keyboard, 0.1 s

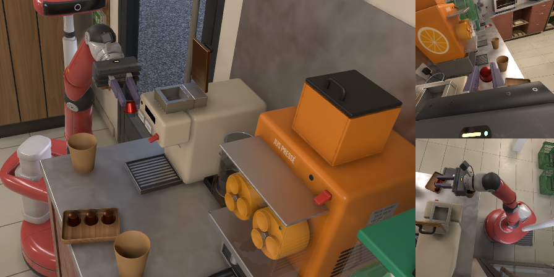R -115 601 929, 46 27 -84, -88 0 -48, 25. Camera 1796, 7 60 80, 99 -12 0

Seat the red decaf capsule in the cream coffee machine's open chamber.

> d14 r8 w17 k1 x2
